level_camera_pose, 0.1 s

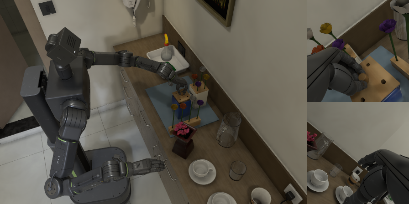R -46 1099 543, 51 85 13, 82 -53 21, 81, tips 13 -10 103, 18 89 104, 3 90 105, -11 90 102, -24 88 86. L 122 1194 1077, 3 98 -18, -96 -2 -28, 7, tips 13 -27 104, 20 -49 106, 5 -45 102, -9 -36 47, -18 -35 43. Base. Camera 1394, -3 76 65, 100 4 0
R489775386551585513582447521081t500500500i500500500m500500500r500500500l500500500 L531799519503598482404498472007t500500500i500500500m500500500r500500500l500500500 B500500500

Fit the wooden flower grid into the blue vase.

R488775386 L530800519503598482404498472000t505483495i497515494
